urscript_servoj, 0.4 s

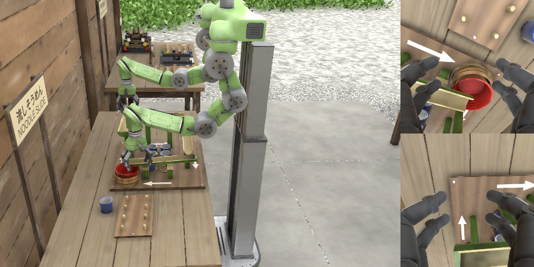R joints 15 -9 68 47 131 134 -64, 506 -312 227, 0 0 -100, -100 1 0, 52, tips 18 -34 146, 18 34 146, -18 34 147, -18 -34 147. L joints -4 -25 56 74 49 -132 -104, 428 170 167, 0 -1 -100, 92 40 -1, 76, tips 18 46 146, 18 -46 146, -18 -46 146, -18 45 146. Torso joints 809. Base. Camera 290 1606 1086, -9 -88 -47, -100 9 3
servoj([0.2625, -0.1578, 1.1790, 0.8212, 2.2793, 2.3328, -1.1201]) # right
rq_move(151) # right
set_thumb([0.018, -0.034, 0.146]) # right
set_index([0.018, 0.034, 0.146]) # right
set_middle([-0.018, 0.034, 0.147]) # right
set_ring([-0.018, -0.034, 0.147]) # right
servoj([-0.0713, -0.4412, 0.9707, 1.2967, 0.8573, -2.3095, -1.8069]) # left
rq_move(102) # left
set_thumb([0.018, 0.046, 0.146]) # left
set_index([0.018, -0.046, 0.146]) # left
set_middle([-0.018, -0.046, 0.146]) # left
set_ring([-0.018, 0.045, 0.146]) # left
set_torso([0.809])
set_base([0.000, 0.000, 0.0000])

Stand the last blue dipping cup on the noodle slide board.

servoj([0.2624, -0.1600, 1.1801, 0.8230, 2.2784, 2.3333, -1.1205]) # right
set_thumb([0.018, -0.033, 0.146]) # right
set_index([0.018, 0.034, 0.147]) # right
set_middle([-0.018, 0.035, 0.147]) # right
set_ring([-0.018, -0.033, 0.147]) # right
servoj([0.1002, -0.0953, 0.8127, 1.0422, 0.7706, -2.1898, -1.8951]) # left
rq_move(101) # left
set_thumb([0.018, 0.045, 0.146]) # left
set_base([0.000, 0.000, 0.0001])
